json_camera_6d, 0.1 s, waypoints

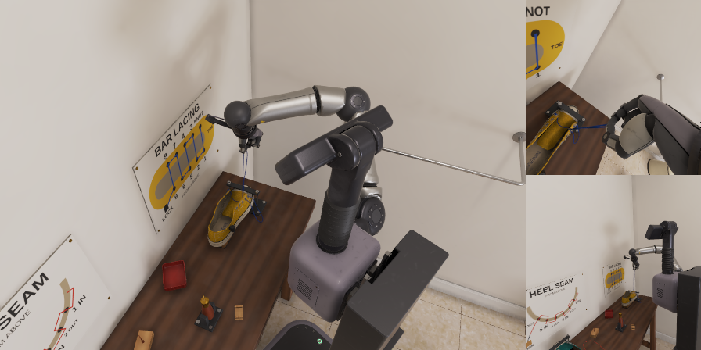R -50 -71 1110, -16 75 64, 53 -49 70, 0, tips 15 34 91, 16 41 91, 5 38 53, -8 36 47. Base. Camera 1098, 0 -69 -73
{"arm": {"position": [-0.050, -0.071, 1.110], "rotation": [-0.833, -0.453, 0.317, 0.529, -0.487, 0.695], "gripper": 0.000, "thumb": [0.015, 0.034, 0.091], "index": [0.016, 0.041, 0.091], "middle": [0.005, 0.038, 0.053], "ring": [-0.008, 0.036, 0.047]}, "base": [0.000, 0.000, 0.000]}

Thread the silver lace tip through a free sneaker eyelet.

{"arm": {"position": [-0.060, -0.092, 1.093], "rotation": [-0.829, -0.484, 0.279, 0.521, -0.489, 0.699], "gripper": 0.000, "thumb": [0.017, 0.049, 0.081], "index": [0.020, 0.028, 0.081], "middle": [0.005, 0.038, 0.053], "ring": [-0.008, 0.036, 0.047]}, "base": [0.000, 0.000, 0.000]}
